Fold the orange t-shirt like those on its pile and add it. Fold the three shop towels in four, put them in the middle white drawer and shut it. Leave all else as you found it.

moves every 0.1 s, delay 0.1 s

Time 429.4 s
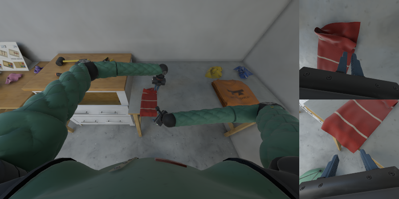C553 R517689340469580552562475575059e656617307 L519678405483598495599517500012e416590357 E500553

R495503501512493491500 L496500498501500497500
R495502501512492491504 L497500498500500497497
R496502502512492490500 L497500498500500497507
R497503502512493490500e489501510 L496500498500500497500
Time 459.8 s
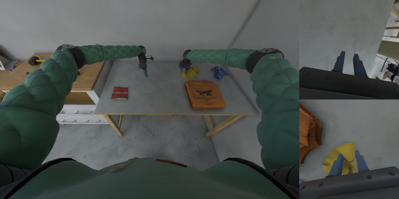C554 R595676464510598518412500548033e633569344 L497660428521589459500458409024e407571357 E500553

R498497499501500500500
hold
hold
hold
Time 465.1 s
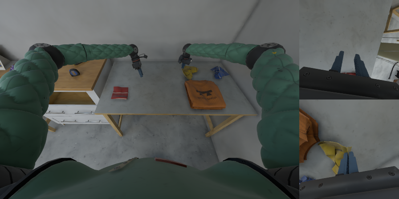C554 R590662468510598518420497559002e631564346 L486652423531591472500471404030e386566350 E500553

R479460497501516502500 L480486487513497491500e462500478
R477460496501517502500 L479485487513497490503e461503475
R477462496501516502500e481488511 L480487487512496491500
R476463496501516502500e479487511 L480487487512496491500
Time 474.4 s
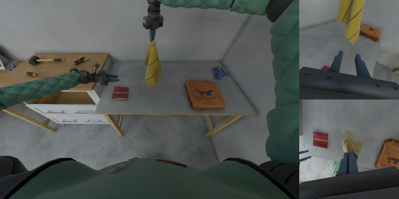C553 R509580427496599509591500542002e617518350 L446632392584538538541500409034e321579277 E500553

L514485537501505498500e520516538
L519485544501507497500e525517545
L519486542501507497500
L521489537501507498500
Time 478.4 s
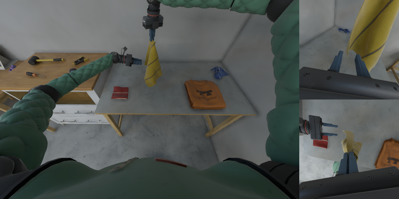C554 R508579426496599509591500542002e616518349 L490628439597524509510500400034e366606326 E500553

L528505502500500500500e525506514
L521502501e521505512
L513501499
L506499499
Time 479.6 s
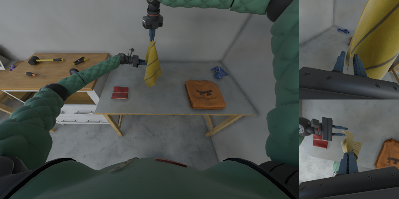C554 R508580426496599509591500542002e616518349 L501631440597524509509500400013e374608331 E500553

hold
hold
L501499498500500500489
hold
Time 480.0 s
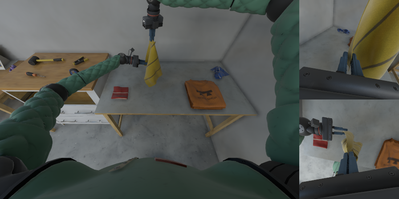C554 R508580426496599509591500542002e616517349 L501631440597524509509500400002e374608331 E500553

L501498499
hold
hold
hold
hold
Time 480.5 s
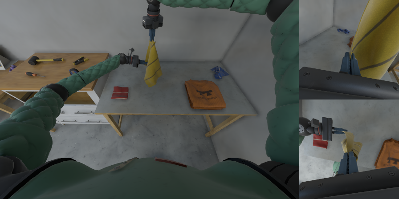C554 R508580426496599509591500542002e616517349 L501631440597524509509500400002e374609331 E500553

hold
R501501500500496501500 L486498493499494504500
R500504501500491501500 L470498487498488508500e467479486
R498504501500489500500 L463496483498485509500e460470483
R497503500501489500500 L467495481498486509500e465466486
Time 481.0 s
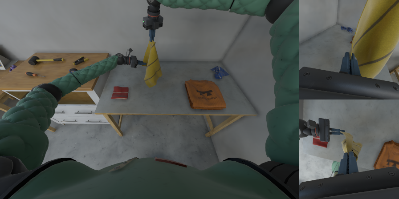C554 R508581426495599509588501548002e616519349 L495631437594530517518499402002e365604327 E500553

R497505499500489500500 L471496481497486509500e470460489
R498506500500489500500 L474496481497486509500
R498506500500490500500 L480496480496487509500e481456495
R498505499500491500500 L485497480496489509500e488465497
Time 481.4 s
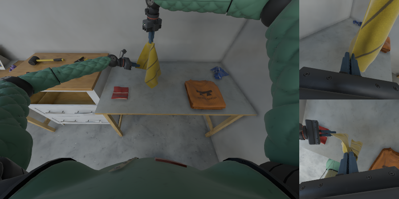C554 R507584427494599508579500562002e616522351 L482630430584542536539499408002e349584320 E500553

R495504498500491500500 L486495478495489508500e490470496
R493503496500491500500 L487494476494489508500e492473496
R491505494500491500500 L487495473493489508500e494479496
R489504493500491500500 L488494470492488508500
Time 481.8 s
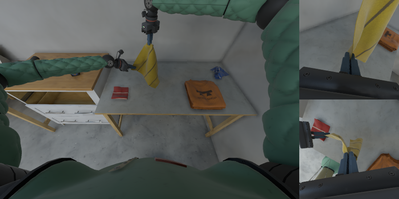C554 R504586427493599507569500572002e614524352 L475629421571554545554499416002e342568316 E500553

R488505492500490500500e485507507 L489493467492488508500
R487505491500490500500 L489492466492487509500
R486505490500490500500 L491492466492487509500
R485506489500490500500 L493492466492488509500
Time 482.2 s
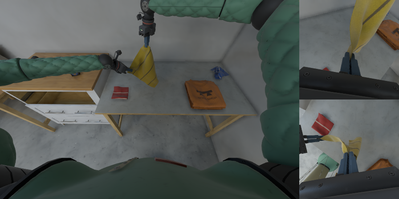C554 R499589424492600506558500581002e611525353 L469626407555567550569497428002e337564310 E500553

R485506489500490500500 L495491466492488509500e502491503
R486506490500490499500 L497492466492488509500e505491507
R487507489499490499500 L499491466491488508500e506490509
R487508489498490499500 L501491467489488506500
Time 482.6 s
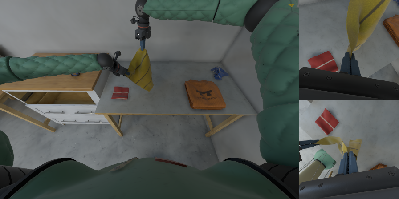C553 R492592420492600504545500589002e607527355 L466623393536578550581500442002e335560308 E500553

R488507490498490499500 L503490469489488504500
R489508489498490499500 L504490468488488504500
R489508489498491499500 L504489469488488504500
R488509489498491499500 L505488469488488504500e511490515
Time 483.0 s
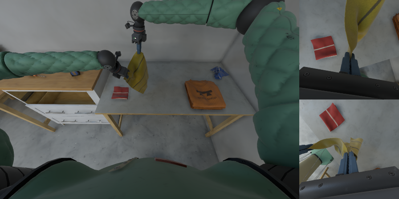C553 R486596416493600500531502595002e602530357 L466620380522588543591498458002e337556311 E500553

R488509488498490499500 L507487468488487503500
R489509487498490498500 L508487468488487503500
R489510487497491498500 L509487469488488503500e514490516
R488509487497491499500e481509505 L510486469488488504500
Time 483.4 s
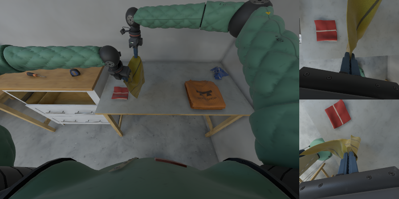C553 R480602412496600496518504598002e597533359 L467615367511594531597497477002e341553316 E500553

R488510487498490499500 L512485469487488504500
R489509487498490499500 L514484469487488503500
R492509489498493499500 L512488474490490502500
R496503493 L507493486
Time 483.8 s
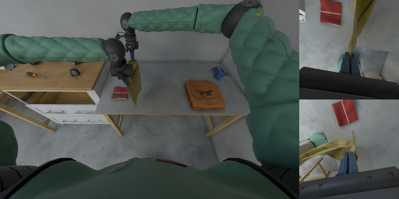C554 R475606406499600492504508600002e592535361 L471609354502599515600499495002e348547323 E500553

R499499497500499500500 L503497495498499501500
hold
hold
hold
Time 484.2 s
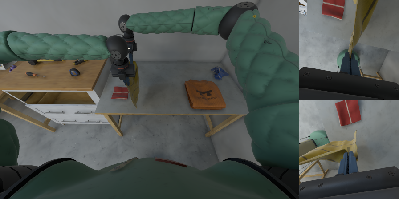C554 R473607405500600491500509600002e590536361 L473607351500599511600500500002e350545325 E500553

hold
hold
hold
hold
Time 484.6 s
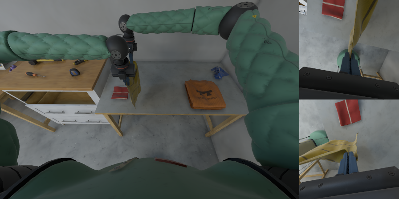C554 R473607405500600491500509600002e590536361 L473608351500599511600500499002e350546325 E500553

hold
hold
hold
hold
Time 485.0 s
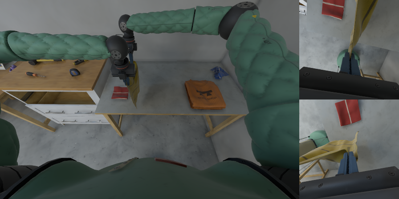C554 R473607405500600491500509600002e590536361 L473608351500599511600500499002e350546325 E500553

hold
hold
hold
hold
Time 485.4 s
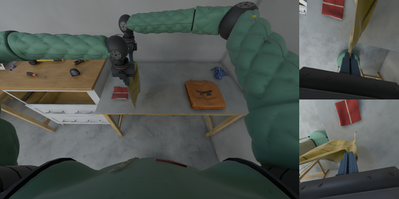C554 R473607405500600491500509600002e590536361 L473608351500599511600500499002e350546325 E500553

hold
hold
hold
hold
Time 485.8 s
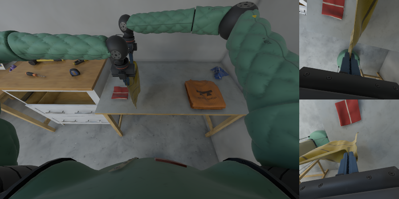C554 R473607405500600491500509600002e590536361 L473608351500599511600500499002e350546325 E500553

hold
hold
hold
hold
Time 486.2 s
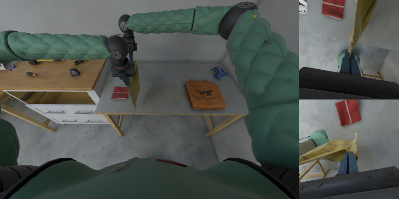C554 R473607405500600491500509600002e590536361 L473608351500599511600500499002e350546325 E500553

hold
hold
hold
hold
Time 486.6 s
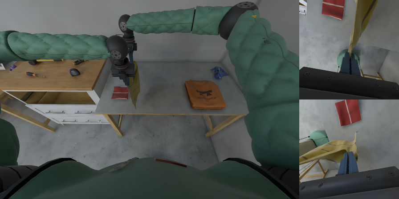C554 R473607405500600491500509600002e590536361 L473608351500599511600500499002e350546325 E500553

hold
hold
hold
R502498499501500507500
R502498500501501514500
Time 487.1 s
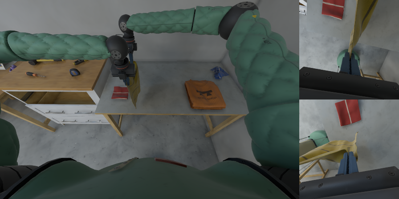C554 R473607405500600491500509600002e590536361 L473608351500599511600500499002e350546325 E500553

R503499500501501517500
R503499499501501517500
R502498499502501517500e525525495
R501498499502501517500
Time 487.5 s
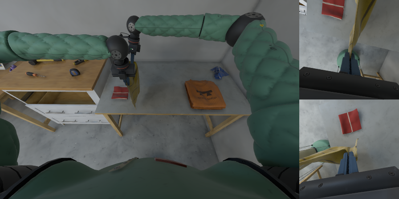C554 R474607405478597492500508600002e602544359 L473608351500599511600500499002e350545325 E500553

R500498500501501518500
R501499499501501518500e522530493
R502499500501501518500
R502498499501501518500
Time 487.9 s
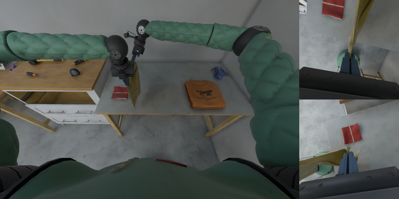C553 R474607405454589495499506600002e614553356 L472607351500599511600500499002e349545325 E500553

R502498500501501517500
R502498499501501517500
R502499499501501517500
R501499499501501517500
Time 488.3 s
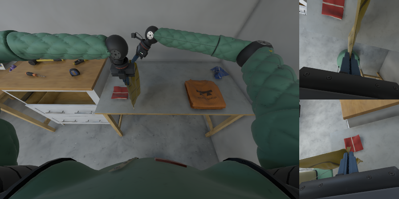C554 R474606405434575496499504600002e624566351 L472607351500599511600500499002e349545325 E500553

R501498500502501518500e511537488
R501498500502501518500
R502499500501501517500
R502499499501501517500
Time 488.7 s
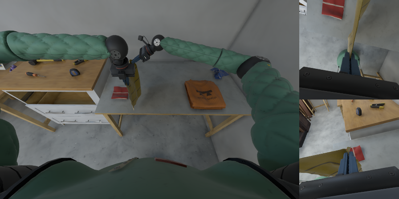C553 R474607406417556499499502600002e631580345 L472607351500599511600500499002e349546325 E500553

R502498499501501517500
R502499499501501516500
R501499499501501510500
hold
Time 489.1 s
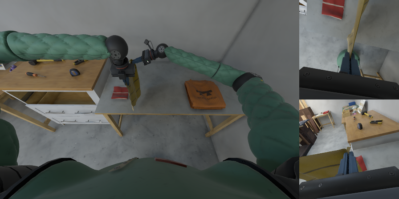C553 R474607406406534500500500600002e633598338 L472607351500599511600500499002e349546325 E500553

R500498499500500501500
hold
hold
hold
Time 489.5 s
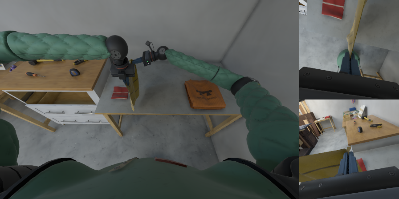C553 R474607406405531500500500600002e633601337 L472607351500599511600500499002e349546325 E500553

hold
hold
hold
hold
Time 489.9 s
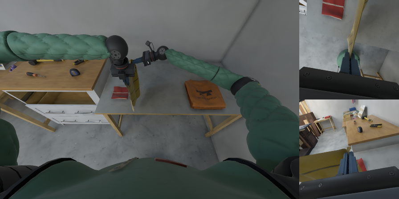C553 R474607406405531500500500600002e633601337 L472607351500599511600500499002e349546325 E500553

hold
hold
hold
hold
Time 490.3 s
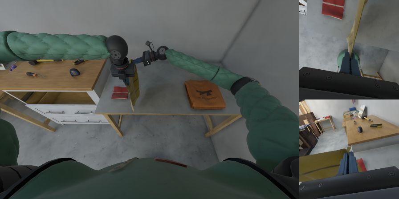C553 R474607406405531500500500600002e633601337 L472607351500599511600500499002e349546325 E500553

hold
R513498501e503502497 L498493508500505500500
R525499504e509503493 L495488518500511500500
R530499505 L495485522500512500500
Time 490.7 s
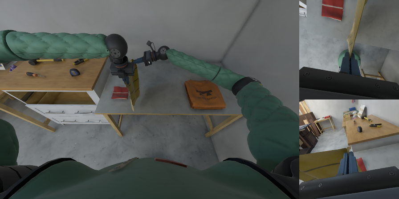C553 R478607406405531501501500600002e634601337 L471606354500599510600500494002e349545324 E500553

R527500504 L496486521500512500500
R526500504 L496486522500512500500
R525500504 L496487521501512500500e501497501
R524501504 L497487521501513500500e504495503
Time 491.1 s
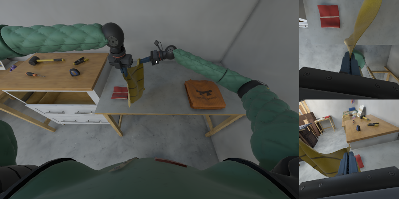C553 R489607409405531501501500600002e640602332 L469601364503600510597500476002e347544323 E500553

R522501504 L498488521501513500500
R520501504e504503496 L499489520500513500500
R517501503 L499489519500512500500
R515501503 L499489520500512500500
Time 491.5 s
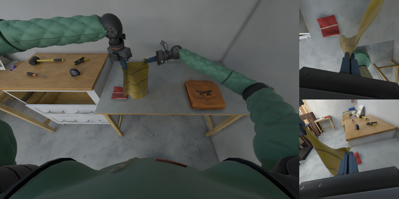C553 R498608411405531501501500600002e645603328 L468596374505599509590500457002e347542323 E500553

R512502503 L500490519501513500500
R510502503 L501490519501513500500
R508502502 L502491519501512500500
R506503502 L503491520501512500500
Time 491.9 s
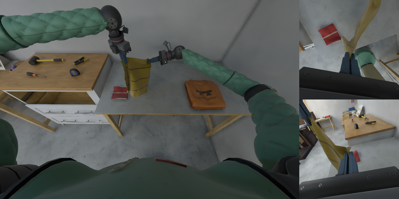C553 R503610413405531500501500600002e647604326 L468592383506599509581500441002e349541325 E500553

R505505503 L505491520500513500500e514499513
R505506503 L507491521500513500500e515499514
R504506502 L510491522501512499500e517499515
R504507502 L511491522501512499500
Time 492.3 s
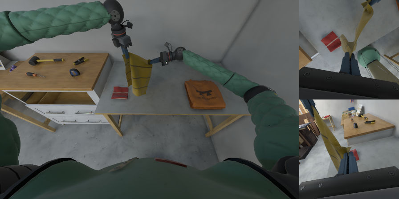C553 R505613415405531501501500600002e647605325 L470589392508599507568500427002e353540328 E500553

R504508502 L511491522501512500500
R503508502 L512491521501512500500
R502508502e493505503 L513492520501513499500
R502507502 L513492520501513499500
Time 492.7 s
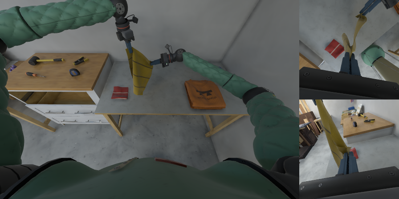C554 R506617416405531500501500600002e647607324 L475586402510599506553500415002e359539334 E500553

R503507502 L512493518501512500500
R503508501 L510494516501512500500
R503507501 L509494513500513499500
R502506500 L508495510500513499500
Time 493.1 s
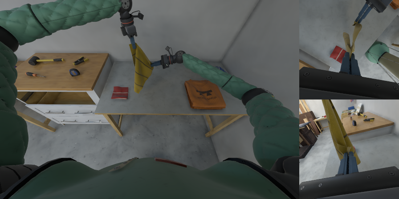C554 R508621417405530501501500600002e646608323 L480583410512599505537500407002e366540339 E500553

R502505499500500500514 L507495508501512499500
R503503499500500500505 L504496505501511500500e512501508
R503502499501500499515 L501496502501509500500
R503501499
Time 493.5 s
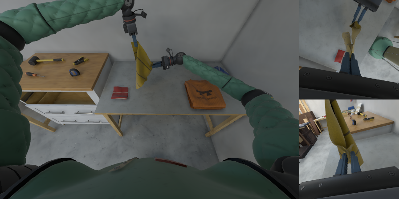C554 R509623417405530501501500600005e646610322 L483582414513599503519500402002e370540341 E500553

R503500499500500500529 L500499498500502500500
R504500499
R505500499
R511500498 L499498499
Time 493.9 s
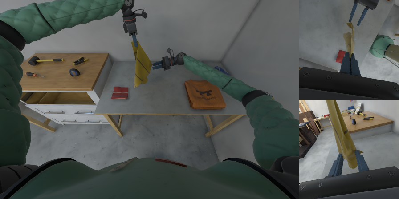C554 R511624417405531501501500600034e647610321 L483582414513599502517500401002e371540342 E500553

R517500497e504499497
R525501496
R532500495
R539501494
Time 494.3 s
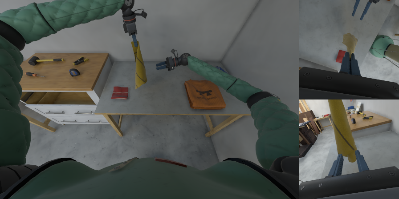C554 R520625417405531501501500600034e651609318 L483582414513599502517500401002e370540342 E500553

R544500493e516499484
R549501492e518496482
R549500493e516497483
R532500495e508499491
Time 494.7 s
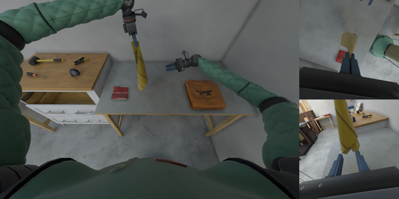C554 R540626414405531501501500600034e661608308 L483582414513599503517500401002e370540342 E500553

R509499498
hold
L498499499500500499500
hold
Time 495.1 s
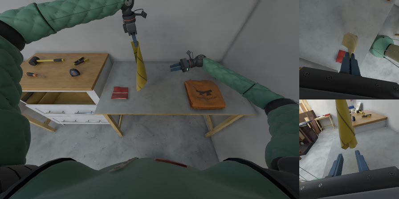C554 R545626414405531501501500600034e664607305 L482582414513599502517500401002e370540342 E500553

hold
hold
L498498498
R497499499
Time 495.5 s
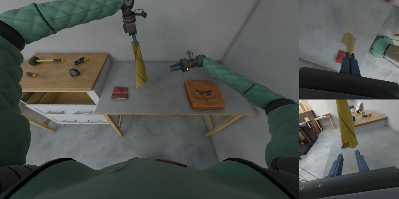C554 R545626414405531501501500600034e664607305 L483582414514599502517500401002e370540342 E500553

R497499499
hold
hold
hold
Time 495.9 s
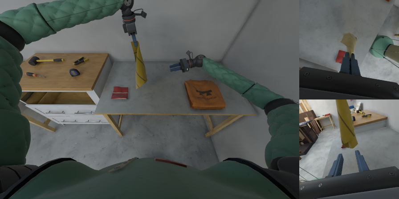C554 R545626414405531501501500600034e664607305 L482582414514599502517500401002e370540342 E500553

hold
hold
hold
hold
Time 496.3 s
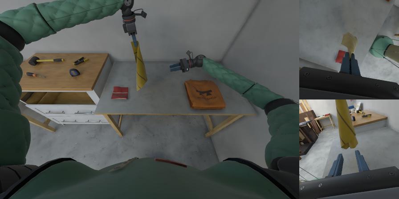C554 R545626414405531501501500600034e664607305 L482582414514599502517500401002e370540342 E500553

hold
hold
hold
hold
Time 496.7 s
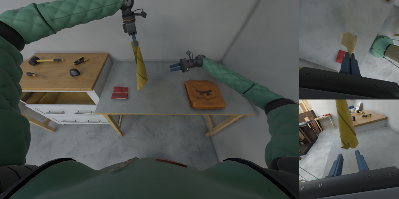C554 R545626414405531501501500600034e664607305 L482582414514599502517500401002e370540342 E500553

hold
hold
hold
hold
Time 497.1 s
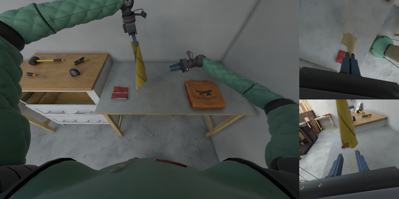C554 R545626414405531501501500600034e664607305 L482582414514599502517500401002e370540342 E500553

hold
hold
hold
hold
